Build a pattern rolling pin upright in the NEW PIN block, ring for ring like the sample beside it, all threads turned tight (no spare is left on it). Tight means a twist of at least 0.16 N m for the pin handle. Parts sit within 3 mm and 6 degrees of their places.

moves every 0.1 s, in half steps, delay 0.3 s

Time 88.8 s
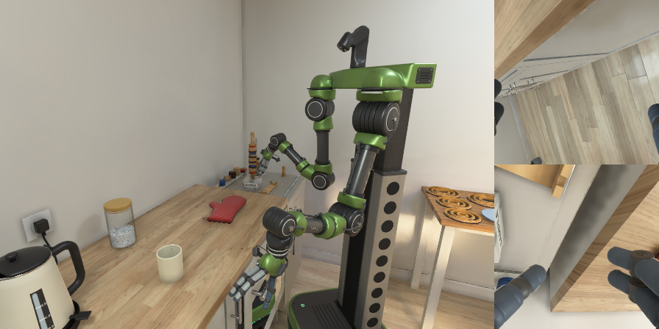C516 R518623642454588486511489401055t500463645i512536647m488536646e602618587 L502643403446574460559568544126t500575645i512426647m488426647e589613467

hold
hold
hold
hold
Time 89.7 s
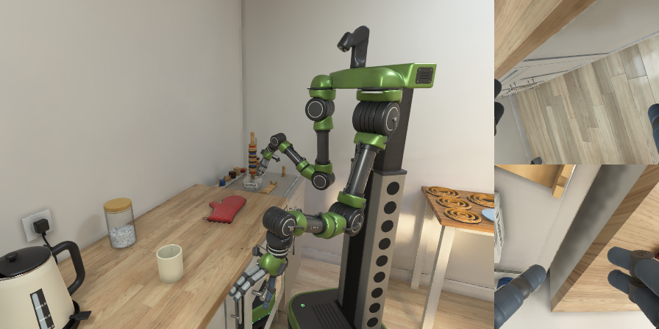C516 R517623642454588486511489401055t500463645i512536647m488536646e602618587 L502643403446574460559568544126t500575645i512426647m488426647e589613467

R428516547504544497500
R423518551504546497500
R421520551504548497500
R421518553504548497500
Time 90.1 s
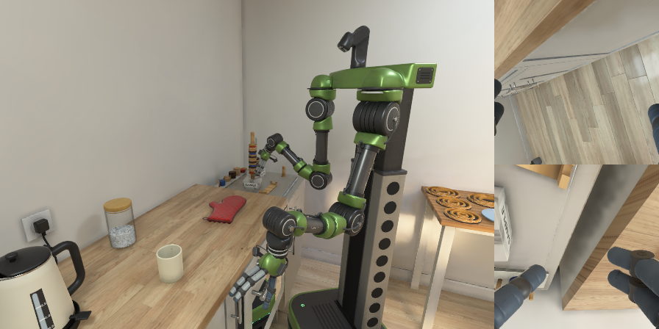C516 R512624645454588491500490400055t500463645i512536647m488536646e598619591 L502643403446574460559568544126t500575645i512426647m488426647e589613467

R423516553504548497500
R423514551504548497500
R421514551504548497500
R421514551503548495500
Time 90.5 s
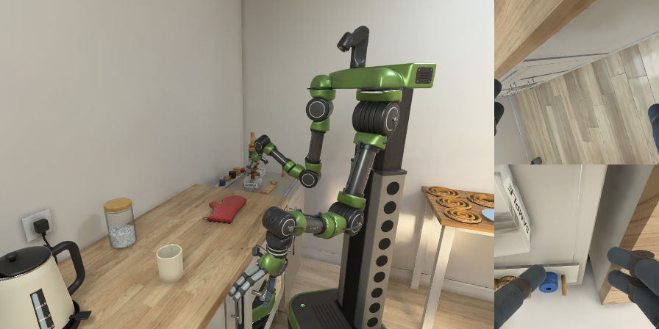C516 R499628654455589505473492404055t500463645i512536647m488536646e586618599 L502643403446574460559568544126t500575645i512426647m488426647e589613467

R421514551503546495500
R421514551501546496500
R421514551501546496500
R421518551501548496500
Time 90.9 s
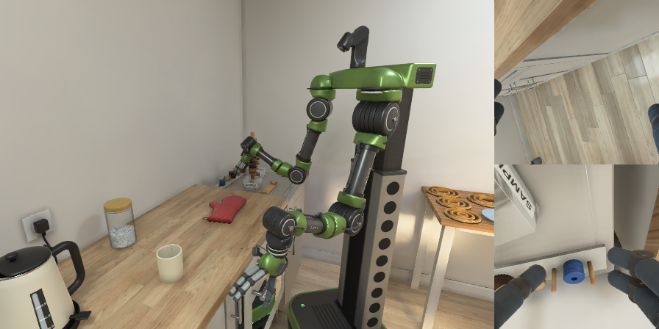C516 R485630663460590519448495415055t500463645i512536647m488536646e570615605 L502643403446574460559568544126t500575645i512426647m488426647e589613467

R421522553501548496500
R421530553501548496500
R423534551501546496500
R433536542499540496500
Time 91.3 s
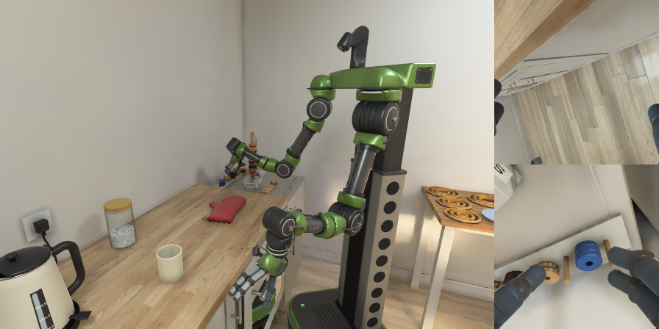C516 R472633672469591529427497432055t500463645i512536647m488536646e552607612 L502643403446574460559568544126t500575645i512426647m488426647e589613467

R450532533500532498500
R473522520
R490510510500508500500
hold
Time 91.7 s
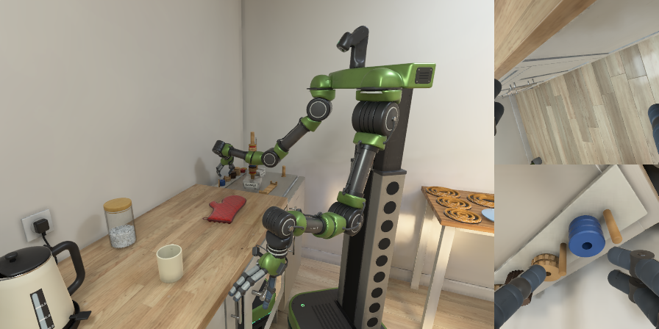C516 R460638680480591536412499452055t500463645i512536647m488536646e533593619 L502643403446574460559568544126t500575645i512426647m488426647e589613467

hold
hold
hold
R502512498
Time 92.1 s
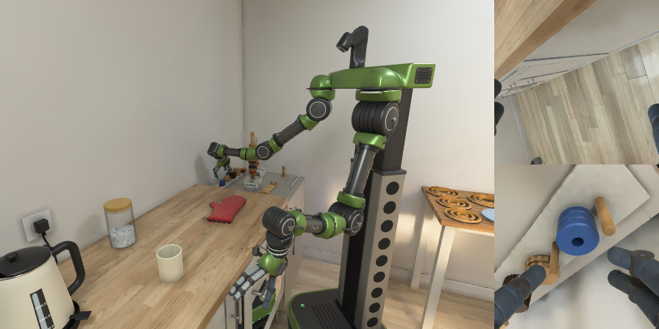C516 R454642684484591538408500462055t500463645i512536647m488536646e527585622 L502643403446574460559568544126t500575645i512426647m488426647e589613467

R502526498
R501538496
R501542496
R503540495
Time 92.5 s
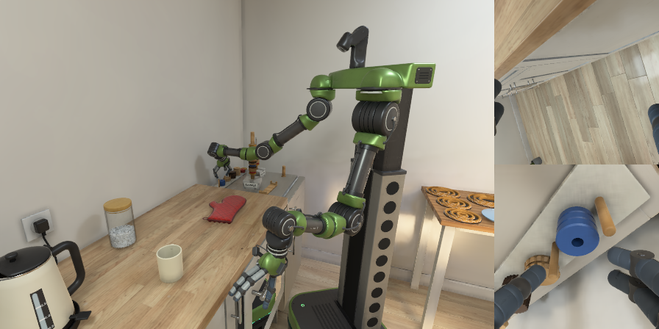C516 R454643683484591538408500462055t500463645i512536647m488536646e527585622 L502643403446574460559568544126t500575645i512426647m488426647e589613467

R503534495
R504520497
hold
R502500500
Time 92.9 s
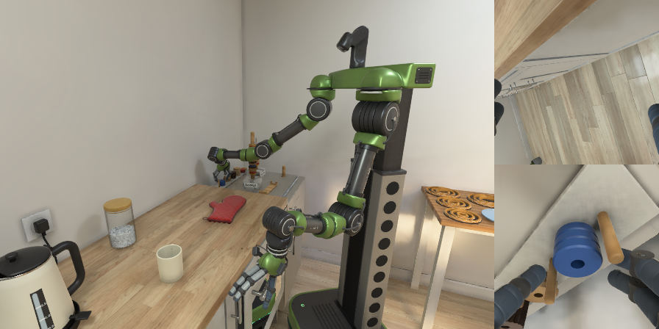C516 R454650683485591538408500462055t500463645i512536647m488536646e526583623 L502643403446574460559568544126t500575645i512426647m488426647e589613467

R502498500t500504500i500496500m500496500
Rt500512500i500488500m500488500
Ri500488500m500488500
R502498500t500505500i500496500m500496500
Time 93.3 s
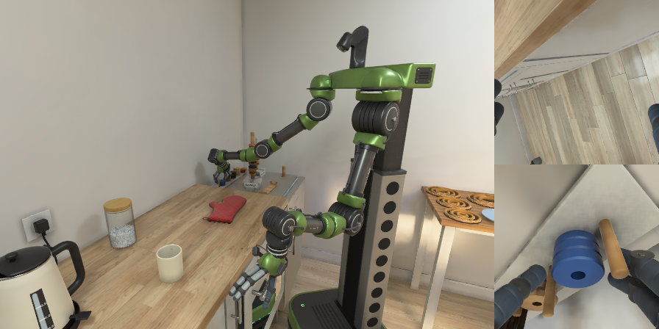C516 R454652683484591538408500462055t500463645i512536647m488536646e525583623 L502643403446574460559568544126t500575645i512426647m488426647e589613467

Rt500503499i500498499m500498499
Rt500507498i500495499m500496499
Rt500509497i500492498m500493498
hold
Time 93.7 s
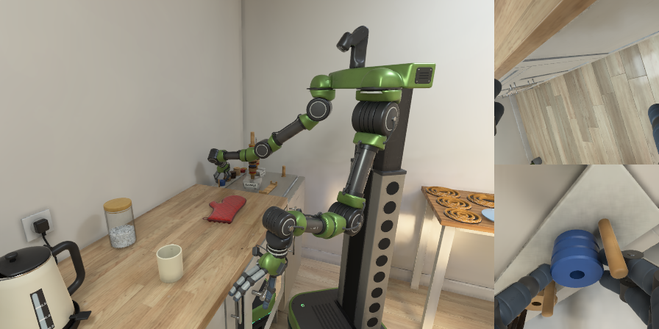C516 R454652683484591538408500462040t500471646i512528647m488528647e525583623 L502643403446574460559568544126t500575645i512426647m488426647e589613467

Rt500509498i500491498m500492498
hold
R504494497
R504472497m500493499
